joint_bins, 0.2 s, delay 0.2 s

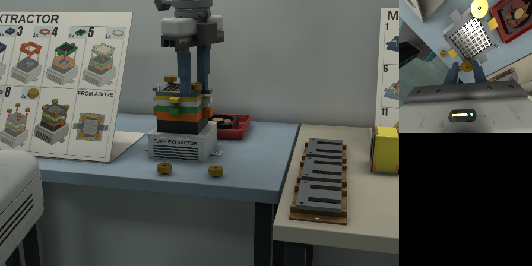R joints 47 21 116 0 42 -94, 374 -334 944, 0 -1 -100, 74 -67 1, 32. Torso joints 483. Base. Camera -553 -398 1141, 95 6 -30, 6 -100 -1

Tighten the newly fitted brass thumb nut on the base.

130 123 136 128 125 126 73 128 128 128 128
